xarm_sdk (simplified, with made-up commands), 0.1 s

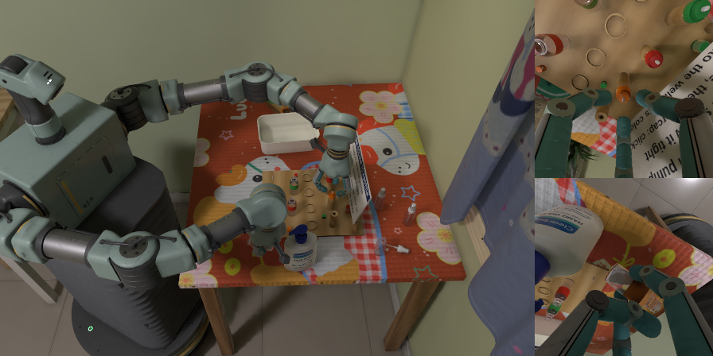R 523 123 128, -15 14 -98, -88 -46 7, 29, tips 0 28 102, 18 5 151, -19 6 152. L 601 388 112, 0 0 -100, -13 99 0, 33, tips 0 24 147, 21 -12 146, -21 -12 147. Base. Camera 836 -369 1102, -33 54 -77, 87 48 -3
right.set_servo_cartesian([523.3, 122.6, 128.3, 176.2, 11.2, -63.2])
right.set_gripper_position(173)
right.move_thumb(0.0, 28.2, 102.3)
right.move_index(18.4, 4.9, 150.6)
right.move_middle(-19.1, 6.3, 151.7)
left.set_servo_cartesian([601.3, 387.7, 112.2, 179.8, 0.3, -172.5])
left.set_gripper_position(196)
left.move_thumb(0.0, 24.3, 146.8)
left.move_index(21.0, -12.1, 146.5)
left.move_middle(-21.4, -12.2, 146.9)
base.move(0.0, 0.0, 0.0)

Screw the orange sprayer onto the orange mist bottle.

right.set_servo_cartesian([519.3, 126.6, 126.4, 174.9, 2.4, -43.2])
right.set_gripper_position(86)
right.move_thumb(0.0, 28.3, 102.3)
right.move_index(-0.1, 2.4, 143.6)
right.move_middle(-0.4, 2.0, 144.3)
left.set_servo_cartesian([601.3, 387.4, 112.2, 179.9, 0.3, -172.5])
left.set_gripper_position(194)
left.move_thumb(0.0, 23.8, 146.6)
left.move_index(21.2, -12.1, 146.4)
left.move_middle(-20.7, -11.9, 146.6)
base.move(-0.1, 0.1, 0.0)
